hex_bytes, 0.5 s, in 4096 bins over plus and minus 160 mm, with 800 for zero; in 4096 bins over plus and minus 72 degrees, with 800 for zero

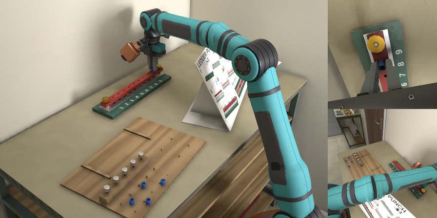R -50 802 1555, 0 100 -1, 82 -1 -57, 15. Base. Camera 878, 0 55 83, 100 0 0

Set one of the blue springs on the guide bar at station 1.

7FF7FC80D800800800B59800800800
